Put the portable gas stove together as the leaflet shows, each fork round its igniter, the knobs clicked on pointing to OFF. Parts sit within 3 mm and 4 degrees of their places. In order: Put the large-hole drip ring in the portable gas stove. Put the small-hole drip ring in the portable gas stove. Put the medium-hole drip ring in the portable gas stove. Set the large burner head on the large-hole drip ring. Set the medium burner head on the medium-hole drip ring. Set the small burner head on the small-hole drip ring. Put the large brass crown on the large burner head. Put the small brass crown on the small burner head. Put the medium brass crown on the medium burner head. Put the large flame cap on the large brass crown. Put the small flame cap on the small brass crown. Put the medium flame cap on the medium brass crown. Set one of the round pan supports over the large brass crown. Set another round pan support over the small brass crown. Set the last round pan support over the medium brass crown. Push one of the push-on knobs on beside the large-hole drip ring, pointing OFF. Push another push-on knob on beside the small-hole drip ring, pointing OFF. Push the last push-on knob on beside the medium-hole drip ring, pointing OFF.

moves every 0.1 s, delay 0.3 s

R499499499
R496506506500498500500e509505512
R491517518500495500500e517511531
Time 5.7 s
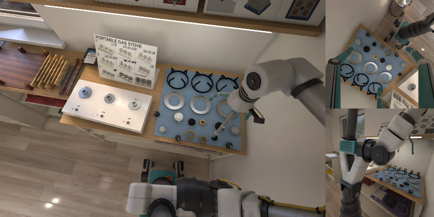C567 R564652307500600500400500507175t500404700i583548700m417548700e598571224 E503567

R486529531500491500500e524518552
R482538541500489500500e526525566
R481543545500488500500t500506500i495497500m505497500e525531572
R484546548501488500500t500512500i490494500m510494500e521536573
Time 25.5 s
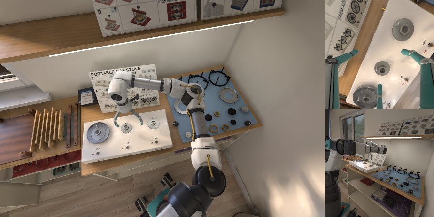C560 R452709355499600501510501401149t500419700i570541699m430540699e540654359 E461560

R565499520
R565499520
R564500520500501499500
R564500521
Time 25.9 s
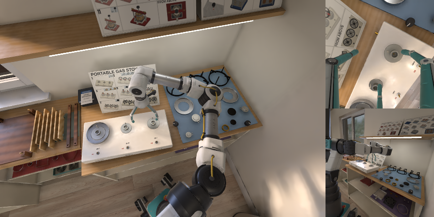C560 R475709363499600501510501401149t500419700i570541699m430540699e562655356 E461560

R564501521
R565503521
R565505520
R564506520
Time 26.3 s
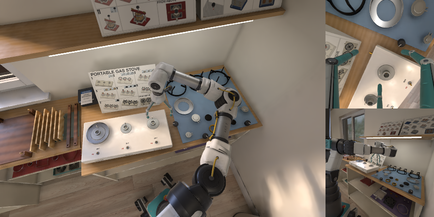C560 R497709370500600501510501400149t500419700i570541699m430540699e581655349 E461560

R564507521
R564507522
R564508522
R564508522500501500500
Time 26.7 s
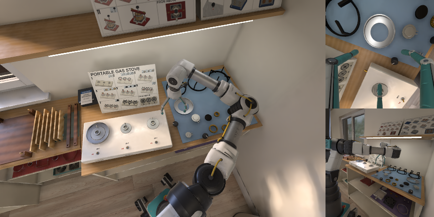C560 R519711377500600500509500400149t500419700i570541699m430540699e598655339 E461560

R563508522
R564508522
R564508522e519499479
R564508522e516501482
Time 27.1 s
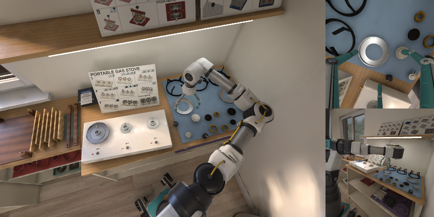C560 R540714385500600500509500400149t500419700i570541699m430540699e609653329 E461560

R563508522
R563508522
R564508521
R564508522
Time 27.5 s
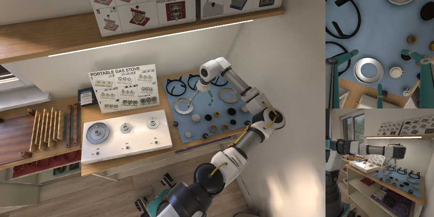C560 R563717393499600500509500400149t500419700i570541699m430540699e616652321 E461560

R564508522
R564508522501501499500
R563508522
R563508522
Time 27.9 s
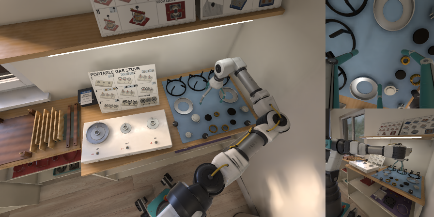C560 R584721401499600500509500400149t500419700i570541699m430540699e619652317 E461560

R560507520
R555506518
R544504514
R531503510
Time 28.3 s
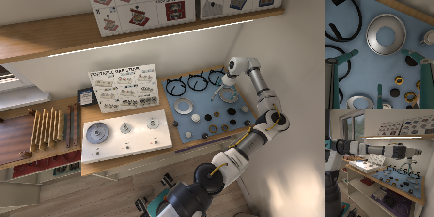C560 R606724409499600500508500400149t500419700i570541699m430540699e617652319 E461560

R518501505
hold
hold
R500498499
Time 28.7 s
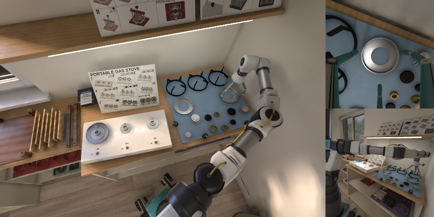C560 R622726414499600500508500400149t500419700i570541699m430540699e613653323 E461560

hold
hold
R498509498
R498519499
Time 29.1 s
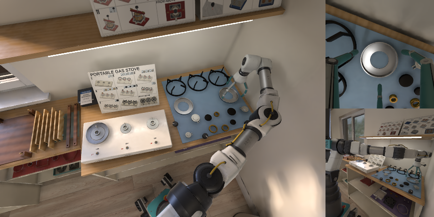C560 R625727415500600500508500400149t500419700i570541699m430540699e613653324 E461560

R498524499
R499522499
R499513498
hold
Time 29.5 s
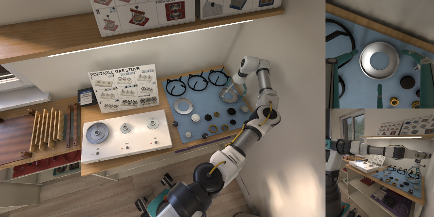C560 R624731415500600500508500400149t500419700i570541699m430540699e613653325 E461560

hold
Rt500503500i497498500m503498500
Rt500508500i495497500m508495500
Rt500510500i495497500m505497500
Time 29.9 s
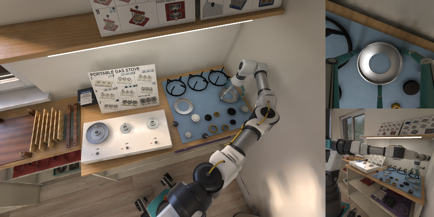C560 R624736415500600500508500400149t500419700i570541699m430540699e612654325 E461560

Rt500505500i495497500m505497500
Ri494496501m506496501
Rt500511501i483490502m518489502
Rt500521501i473484502m528484501
Rt500524501i469482501m532482501
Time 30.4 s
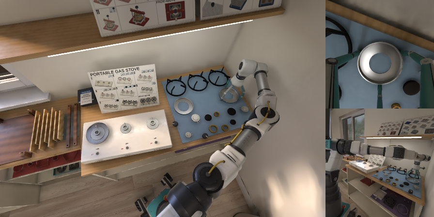C560 R624736415500600500508500400137t500426699i565538699m435538699e612654325 E461560

hold
Rt500522501i471483501m530483501
Rt500521501i472484501m528483501
Rt500520501m527484501
Rt500519501i473485501m526484501
Ri474485501
Rm525485501
hold
Rt500518501i475486501
hold
Rm524485501
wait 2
R498486497
R494475496
R479468490
R461469483
R446475477500499500500e512498487
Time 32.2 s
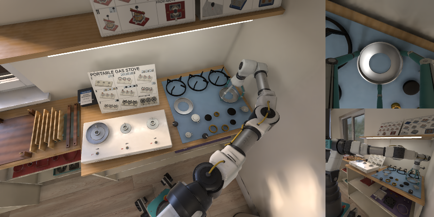C560 R624735415500600500508500400134t500427699i564538699m436537699e612654325 E461560

R439481474e510500488
R436487473i476486501m524486501e506502493
R435488473499499501500
R435489473
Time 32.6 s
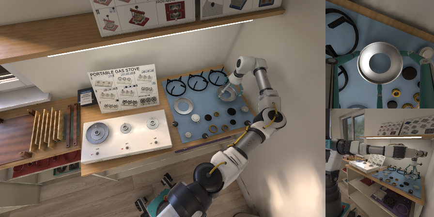C560 R614725411500600501508501400134t500428699i564538699m436537699e616651320 E461560

R434488473
R434488473
R435488473
R435488473499499501500
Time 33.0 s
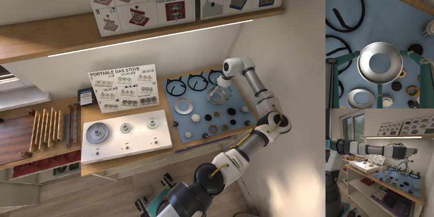C560 R592721403501600501509501400134t500428699i564538699m436537699e619651316 E461560

R435489473
R435488473
R435488472500499500500
R435488473
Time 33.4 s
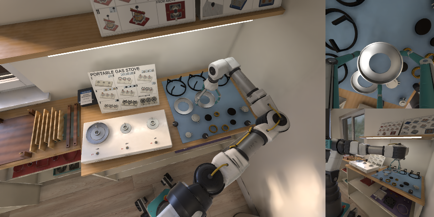C560 R570718395500600500509500400134t500428699i564538699m436537699e617651318 E461560

R435489473
R435488473500499501500
R435488473e471503529
R436488473m523487501
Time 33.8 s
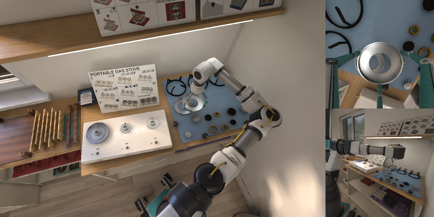C560 R547714386501600501510501401134t500428699i564538699m436537699e612652325 E461560

R435489473499499500500i477487501
R435491473499499500500
R435492473
R435493473
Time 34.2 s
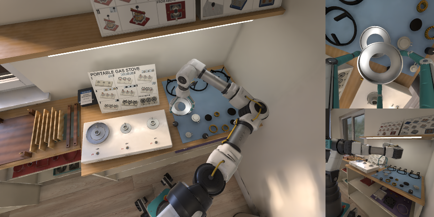C560 R525711378500600501511501401134t500428699i564538699m436537699e602654335 E461560

R435494473500499501500t500517502i477487502e449501526
R434496473e446500524
R434497473e444498521
R435498472t500519501i473485501m526484501
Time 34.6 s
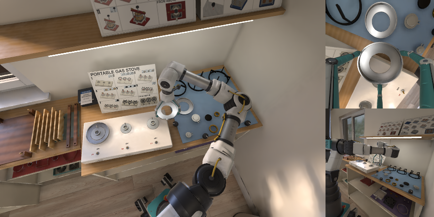C560 R503708369500600500512500401134t500428699i564538699m436537699e587655346 E461560

R435498472500499501500t500522501i470483501m529482501
R435499472i469482501m530482500
R435499473
R435500473500499500500i470483501m529482501
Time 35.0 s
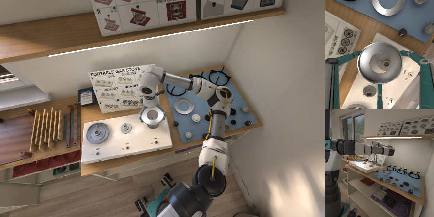C560 R481708360500600500513500401134t500428700i564538699m437537699e567654354 E461560

R437501474
R444502476
R455503480
R472501487
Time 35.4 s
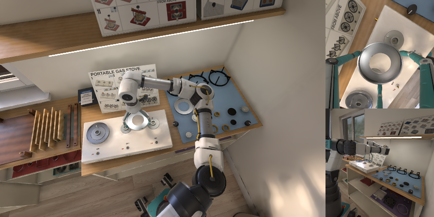C560 R459708352500600500514500401134t500428700i564538699m436537699e545655358 E461560

hold
Rm530483500
hold
hold
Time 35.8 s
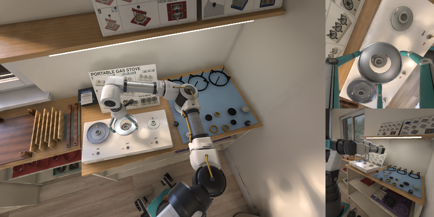C560 R443709346500600500514499401134t500428700i564538699m436537699e529655358 E461560

hold
hold
R501499499
hold
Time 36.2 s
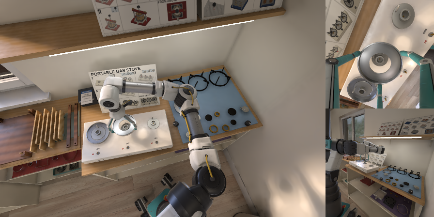C560 R442709345500600500514500401134t500428700i564538699m436537699e528655358 E461560

hold
R500499499
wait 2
R499510499501500500500
R499520499
R499528499501500499500
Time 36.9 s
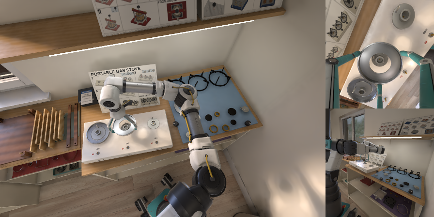C560 R442709346500600500514500401134t500428700i564538699m436537699e528655358 E461560

R500528500
R500523499
R500516499
R500509499
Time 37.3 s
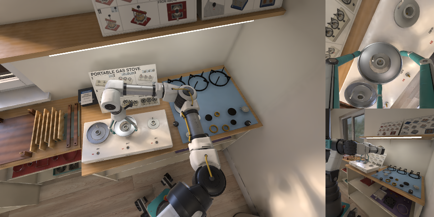C560 R442716346500600500514500401134t500428700i564538699m436537699e529657358 E461560

hold
hold
Ri471483501m529484501
hold
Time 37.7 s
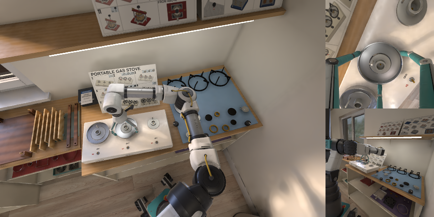C560 R442722346500600500514500401134t500428700i564538699m436537699e529661358 E461560

hold
Rt500511501i486491501m514492501
Rt500499500i500500501m500499500
Ri501500500m499500500
Rt500498500i501501500m499501500
Rt500498500i501501500m499501500
R500499498t500498500i502501500m498501500
Rt500494500i505502500m495503500
Ri503501500m494503501
hold
Rm500500501
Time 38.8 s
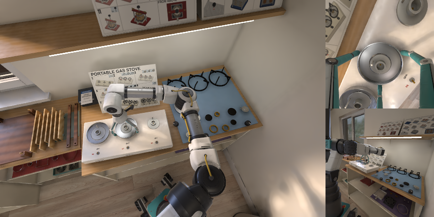C560 R442722346500600501514500401142t500424699i567540699m433539699e529661358 E461560

R500493499m501499500
R499483499e501490501
R504470500m501499500
R513461504m501499500
R527463509500501500500
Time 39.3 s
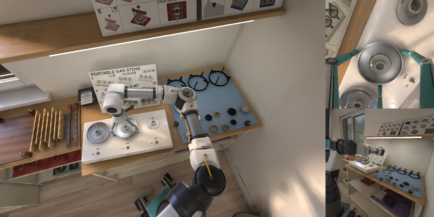C560 R442722346500600500514500401150t500420699i570541699m428542700e529661358 E461560

R543475516
R554489521
R560496524500501500500
R561498524
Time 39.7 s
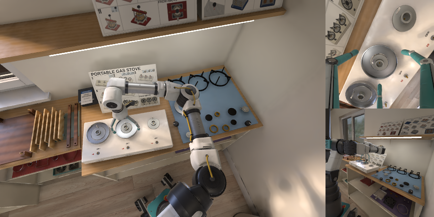C560 R446711348500600501514501401149t500420699i570541699m430540700e533655358 E461560

R560498523500501499500
R560499523500501499500
R560499523500502499500
R560499524
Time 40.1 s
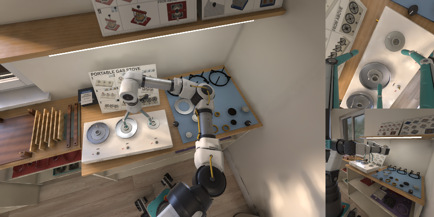C560 R465708355499600501513501401149t500420699i570541699m430540700e552655358 E461560

R560499524
R560500524e553496478
R560501524500501500500
R560504523
